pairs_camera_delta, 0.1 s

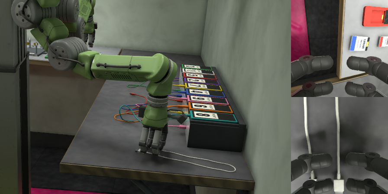R 22 163 1137, -8 94 32, -30 28 -91, 15, tips 18 -16 130, 18 16 131, -18 16 130, -18 -16 131. L -305 -284 2044, -5 74 67, 6 -67 74, 15, tips 19 16 130, 18 -16 130, -18 -16 130, -18 15 130. Base. Camera 523, 8 -95 -31

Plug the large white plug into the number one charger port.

R: position x=+0 y=+12 z=+4 rotation rx=-0.1 ry=+0.4 rz=-0.3 grip=+1 thumb thumb_x=+0 thumb_y=-1 thumb_z=+0 index index_x=+0 index_y=+0 index_z=+0 middle middle_x=+0 middle_y=+1 middle_z=+0 ring ring_x=+0 ring_y=+0 ring_z=-1 | L: position x=+0 y=+0 z=+0 grip=-1 thumb thumb_x=+0 thumb_y=+0 thumb_z=+0 index index_x=+0 index_y=-1 index_z=-1 middle middle_x=+0 middle_y=-1 middle_z=+0 ring ring_x=+0 ring_y=+0 ring_z=+0
